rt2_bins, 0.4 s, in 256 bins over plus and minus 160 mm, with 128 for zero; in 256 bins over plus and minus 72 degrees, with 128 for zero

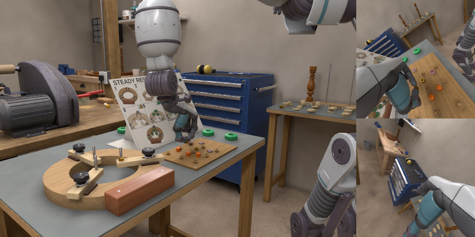R 599 53 573, 0 0 -100, 100 0 0, 119, tips 21 -14 152, 30 130 154, 6 130 155. L 77 586 47, 1 1 -100, -80 60 0, 2, tips 24 -40 134, 27 -70 136, 9 -55 81. Base. Camera -887 663 373, 97 -5 -24, -5 -100 0

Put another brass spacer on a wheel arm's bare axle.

0 128 128 128 128 128 128 0 128 128 128 128 128 128 128 128 128 95 184 140 129 128 104 255 128 128 128 128 128 128 128 128 128 128 128 128
